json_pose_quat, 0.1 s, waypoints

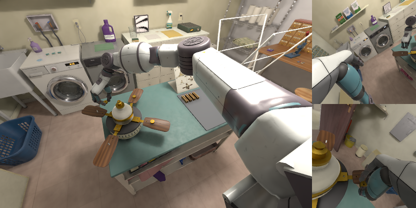R 769 35 161, 4 3 -100, -31 95 1, 15, tips 22 36 153, 34 71 155, 9 73 154. L 455 477 559, 0 0 -100, -100 0 0, 119, tips 21 14 152, 30 -130 154, 6 -130 154. Base. Head -25 46. Camera 147 -34 689, 63 -29 -72, -42 -91 0
{"right": {"position": [0.769, 0.035, 0.161], "rotation": [0.021, -0.158, 0.987, 0.011], "gripper": 0.015, "thumb": [0.022, 0.036, 0.153], "index": [0.034, 0.071, 0.155], "middle": [0.009, 0.073, 0.154]}, "left": {"position": [0.455, 0.477, 0.559], "rotation": [0.002, -0.707, 0.707, 0.000], "gripper": 0.119, "thumb": [0.021, 0.014, 0.152], "index": [0.030, -0.130, 0.154], "middle": [0.006, -0.130, 0.154]}, "base": [0.000, 0.000, 0.000], "head": [-0.437, 0.804]}

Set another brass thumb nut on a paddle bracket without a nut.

{"right": {"position": [0.762, 0.095, 0.157], "rotation": [0.024, -0.254, 0.967, 0.009], "gripper": 0.001, "thumb": [0.023, 0.046, 0.151], "index": [0.033, 0.066, 0.153], "middle": [0.008, 0.068, 0.152]}, "left": {"position": [0.454, 0.477, 0.558], "rotation": [0.001, -0.707, 0.707, 0.000]}, "base": [0.000, -0.001, 0.000], "head": [-0.425, 0.802]}
